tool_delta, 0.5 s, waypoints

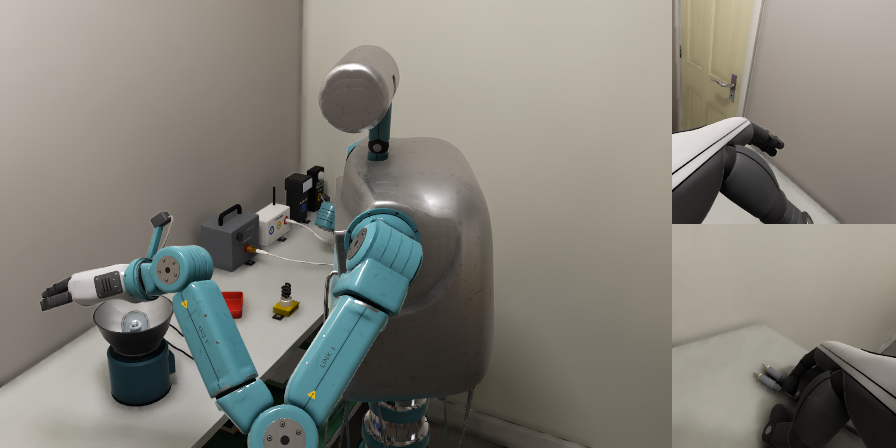R 93 880 1850, -8 75 66, 99 0 12, 10, tips 18 29 106, 18 65 108, 6 43 74. L -385 564 965, -44 55 71, 85 1 52, 96, tips 15 12 123, 21 -106 124, 4 -106 125. Base. Camera 878, 1 41 91, 100 -4 0

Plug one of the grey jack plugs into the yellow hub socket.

R509494509498500502501t499499500i500499500m501500500 L500500500 B500500500
